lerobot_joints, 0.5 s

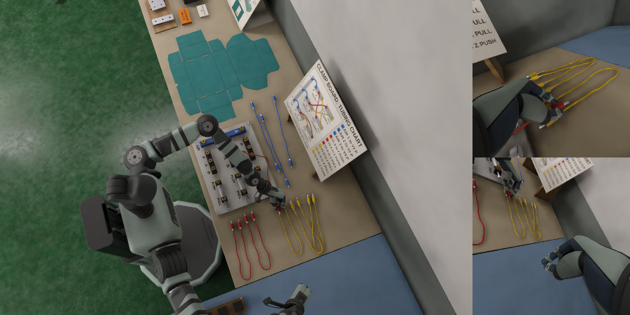R joints 152 77 44 88 69 -23 -104, 470 -449 990, 1 0 -100, 87 49 1, 0, tips 9 38 102, 17 42 105, 5 37 57, -8 35 50. L joints 98 12 58 88 14 14 -13, 549 -107 827, -11 -60 -79, -98 17 1, 3, tips 13 -28 105, 13 -50 106, 5 -37 55, -9 -35 49. Torso joints 659. Base. Camera 317 -376 2408, 8 33 -94, 94 -34 -4
{"right_j1.pos": 152.2, "right_j2.pos": 77.1, "right_j3.pos": 44.3, "right_j4.pos": 88.0, "right_j5.pos": 69.0, "right_j6.pos": -23.4, "right_j7.pos": -103.8, "right_grip.pos": 0, "right_thumb_x.pos": 8.8, "right_thumb_y.pos": 38.1, "right_thumb_z.pos": 101.7, "right_index_x.pos": 17.1, "right_index_y.pos": 42.0, "right_index_z.pos": 105.4, "right_middle_x.pos": 5.5, "right_middle_y.pos": 36.9, "right_middle_z.pos": 56.6, "right_ring_x.pos": -8.5, "right_ring_y.pos": 35.0, "right_ring_z.pos": 50.5, "left_j1.pos": 98.4, "left_j2.pos": 11.9, "left_j3.pos": 57.5, "left_j4.pos": 88.3, "left_j5.pos": 14.4, "left_j6.pos": 14.5, "left_j7.pos": -12.7, "left_grip.pos": 4, "left_thumb_x.pos": 12.8, "left_thumb_y.pos": -27.8, "left_thumb_z.pos": 104.7, "left_index_x.pos": 13.1, "left_index_y.pos": -49.9, "left_index_z.pos": 105.6, "left_middle_x.pos": 5.3, "left_middle_y.pos": -37.2, "left_middle_z.pos": 54.6, "left_ring_x.pos": -8.6, "left_ring_y.pos": -35.1, "left_ring_z.pos": 48.8, "t1.pos": 658.8, "forward.pos": 0.0, "left.pos": 0.0, "turn_left.pos": 0.0}

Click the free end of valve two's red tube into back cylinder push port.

{"right_j1.pos": 152.2, "right_j2.pos": 77.1, "right_j3.pos": 44.3, "right_j4.pos": 88.0, "right_j5.pos": 69.1, "right_j6.pos": -23.4, "right_j7.pos": -103.8, "right_grip.pos": 0, "right_thumb_x.pos": 11.4, "right_thumb_y.pos": 38.2, "right_thumb_z.pos": 102.1, "right_index_x.pos": 16.5, "right_index_y.pos": 41.7, "right_index_z.pos": 105.2, "right_middle_x.pos": 5.3, "right_middle_y.pos": 36.9, "right_middle_z.pos": 56.5, "right_ring_x.pos": -8.5, "right_ring_y.pos": 35.1, "right_ring_z.pos": 50.2, "left_j1.pos": 97.2, "left_j2.pos": 10.2, "left_j3.pos": 59.9, "left_j4.pos": 84.8, "left_j5.pos": 18.9, "left_j6.pos": 17.6, "left_j7.pos": -8.8, "left_grip.pos": 0, "left_thumb_x.pos": 13.0, "left_thumb_y.pos": -35.3, "left_thumb_z.pos": 102.7, "left_index_x.pos": 14.1, "left_index_y.pos": -43.4, "left_index_z.pos": 103.5, "left_middle_x.pos": 5.3, "left_middle_y.pos": -37.2, "left_middle_z.pos": 55.6, "left_ring_x.pos": -8.6, "left_ring_y.pos": -35.2, "left_ring_z.pos": 48.7, "t1.pos": 658.4, "forward.pos": -0.1, "left.pos": 0.2, "turn_left.pos": 0.0}
